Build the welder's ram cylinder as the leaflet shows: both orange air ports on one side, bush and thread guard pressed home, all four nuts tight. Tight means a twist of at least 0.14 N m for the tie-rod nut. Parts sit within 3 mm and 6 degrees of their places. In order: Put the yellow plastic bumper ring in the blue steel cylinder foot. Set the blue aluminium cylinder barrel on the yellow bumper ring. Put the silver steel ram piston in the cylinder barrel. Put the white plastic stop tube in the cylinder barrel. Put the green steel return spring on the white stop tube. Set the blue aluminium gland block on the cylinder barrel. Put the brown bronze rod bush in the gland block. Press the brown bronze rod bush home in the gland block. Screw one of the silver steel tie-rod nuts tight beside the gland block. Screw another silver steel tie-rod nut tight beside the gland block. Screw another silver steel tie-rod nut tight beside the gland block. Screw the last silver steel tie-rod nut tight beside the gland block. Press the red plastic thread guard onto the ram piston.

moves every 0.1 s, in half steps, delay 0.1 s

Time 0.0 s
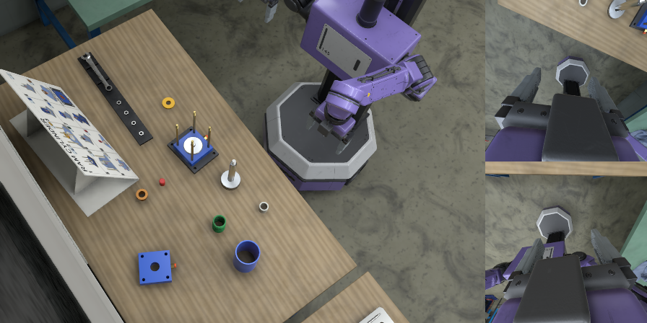C566 R537843523500600500426500568094e543831595 L584849423500600500426500568094e644832466

hold
R500498500 L500498500
R500492500e500492500 L500492500e500492500
R500482500e500482500 L500482500e500482500
R500470500e498470500 L500470500e502468500
R500460500e498460500 L500460500e502458500
R500450500e500450500 L500450500e500450500
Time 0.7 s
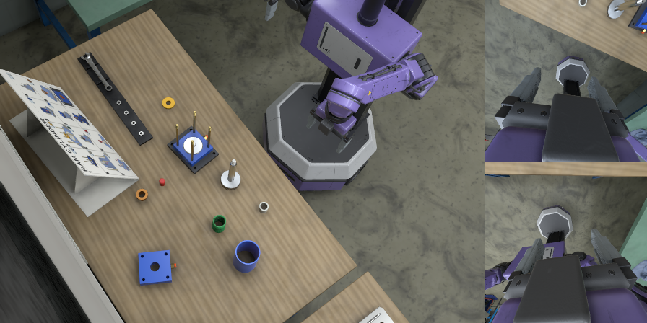C566 R537839523500600500426500568094e544827595 L584845423500600500426500568094e644828466

R500440500e504442498 L500440500e496448500
R500432500e512436497 L500432500e490450497
R502432500e512436497 L500432500e490450497
R502438500e506440498 L500438500e494448498
R502442500e502444500 L500442500e498446500
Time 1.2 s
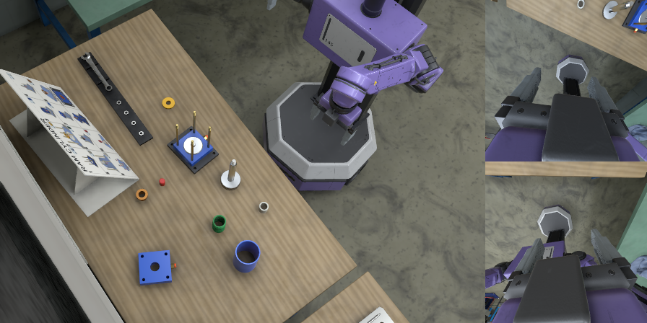C566 R537826523500600500426500568094e545815594 L584832423500600500426500568094e643818466

R500444500e500446500 L500444500e500444500
R500444502e500444500 L500442500e498446500
R500446500e498446500 L500444500e500444500
R500444500e500444500 L500444500e500444500
R500446500e498446500 L500446500e502442500
